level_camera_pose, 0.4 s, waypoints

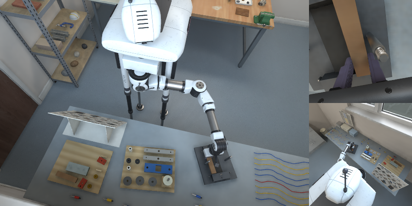R 390 1225 288, 0 100 -4, -98 0 -19, 29. Base. Camera 1284, 3 87 49, 100 -3 0
R598806322500600496402500481029 B500500500

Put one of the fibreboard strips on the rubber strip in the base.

R598807322499600501402500481000
